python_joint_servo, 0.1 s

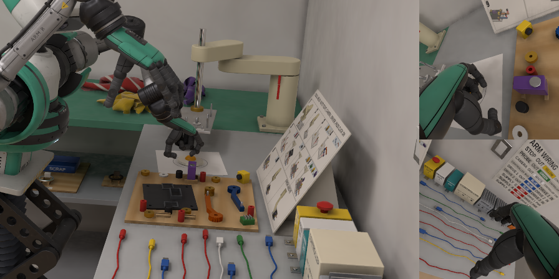R joints -29 93 87 96 92 -103 9, 395 -472 390, 0 0 -100, 100 0 0, 96, tips 15 -12 123, 21 106 124, 4 106 125, -13 107 122, -28 104 102. L joints 121 61 -125 137 -127 87 -64, 415 228 48, -2 0 -100, -80 -60 1, 27, tips 16 -18 107, 16 -76 108, 7 -43 74, -10 -40 66, -21 -39 59. Torso joints 230. Base. Camera 566 -1638 713, -4 95 -31, 99 7 8
right.servo_j([-0.509, 1.627, 1.521, 1.675, 1.611, -1.793, 0.166])
right.gripper.move(0.096)
right.move_thumb(0.015, -0.012, 0.123)
right.move_index(0.021, 0.106, 0.124)
right.move_middle(0.004, 0.106, 0.125)
right.move_ring(-0.013, 0.107, 0.122)
right.move_little(-0.028, 0.104, 0.102)
left.servo_j([2.117, 1.069, -2.181, 2.391, -2.210, 1.525, -1.117])
left.gripper.move(0.027)
left.move_thumb(0.016, -0.018, 0.107)
left.move_index(0.016, -0.076, 0.108)
left.move_middle(0.007, -0.043, 0.074)
left.move_ring(-0.010, -0.040, 0.066)
left.move_little(-0.021, -0.039, 0.059)
torso.move(0.230)
base.move(0.000, 0.000, 0.000)

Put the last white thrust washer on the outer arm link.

right.servo_j([-0.509, 1.628, 1.521, 1.674, 1.610, -1.792, 0.164])
left.servo_j([2.087, 1.088, -2.186, 2.393, -2.254, 1.520, -1.118])
left.gripper.move(0.025)
left.move_thumb(0.016, -0.019, 0.107)
left.move_index(0.016, -0.075, 0.108)
base.move(0.000, 0.000, 0.001)
